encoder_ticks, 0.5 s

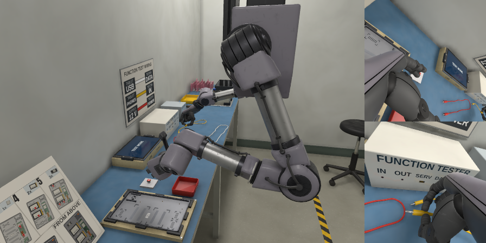R joints -21 47 99 37 -40 42, 398 -496 857, 5 29 -96, 91 -41 -8, 0, tips 15 37 108, 21 54 109, 5 45 63, -12 43 56, -28 40 51. L joints -32 11 138 52 -63 63, 311 121 985, 4 -97 -23, -81 -17 57, 96, tips 15 12 123, 26 -105 124, 5 -106 125, -16 -106 122, -40 -102 103. Torso joints 546. Base. Camera 3 915 1440, 27 -90 -35, -96 -28 -3
1810,2582,3173,2472,1592,2522,0,15,37,108,21,54,109,5,45,63,-12,43,56,-28,40,51,1688,2179,3613,2634,1332,2766,96,15,12,123,26,-105,124,5,-106,125,-16,-106,122,-40,-102,103,546,0,0,2048

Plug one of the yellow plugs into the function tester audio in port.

1811,2465,3230,2181,1466,2846,0,18,45,104,21,46,105,5,45,64,-12,43,56,-27,39,51,1688,2179,3613,2634,1332,2766,96,15,12,123,26,-105,124,5,-106,125,-16,-106,122,-40,-102,103,546,0,0,2048
